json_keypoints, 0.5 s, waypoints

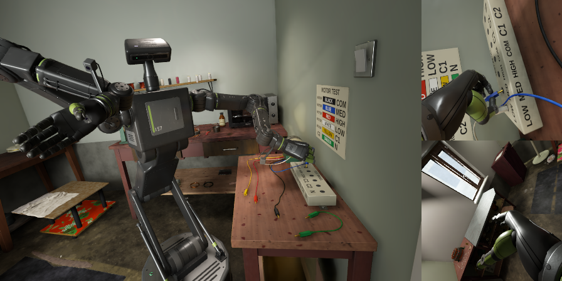R 409 -401 402, 89 -44 -13, -46 -84 -28, 96, tips 15 -12 123, 21 106 124, 4 106 125, -13 107 122, -28 104 102. L 522 428 64, 20 79 -59, -97 24 -1, 1, tips 17 -34 106, 19 -56 108, 7 -44 68, -10 -42 60, -22 -40 55. Base. Camera 908 -408 449, -76 59 -27, 64 76 -13
{"right": {"points": [302.5, -348.4, 418.5, 435.7, -351.9, 418.4, 382.6, -449.9, 386.2], "thumb": [14.9, -12.1, 123.0], "index": [21.1, 105.7, 124.2], "middle": [3.9, 106.3, 125.3], "ring": [-12.6, 106.7, 121.6], "little": [-28.2, 104.4, 102.2]}, "left": {"points": [497.6, 334.2, 134.7, 511.5, 431.0, 64.3, 532.2, 425.9, 64.6], "thumb": [17.5, -33.9, 106.4], "index": [19.0, -56.5, 107.6], "middle": [6.6, -44.1, 67.9], "ring": [-10.1, -41.6, 60.3], "little": [-21.6, -40.3, 55.0]}, "base": [0.0, 0.0, 0.000]}

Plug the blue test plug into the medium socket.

{"right": {"points": [302.7, -348.3, 418.4, 435.9, -351.8, 418.4, 382.8, -449.8, 386.1], "thumb": [14.9, -12.0, 123.1], "index": [21.1, 105.6, 124.3]}, "left": {"points": [495.6, 325.3, 136.1, 510.2, 421.9, 65.7, 529.6, 417.1, 66.0], "thumb": [17.8, -35.9, 105.4], "index": [18.8, -54.5, 107.0], "middle": [6.6, -44.2, 67.6], "ring": [-9.9, -41.4, 59.9], "little": [-21.0, -40.3, 54.7]}}
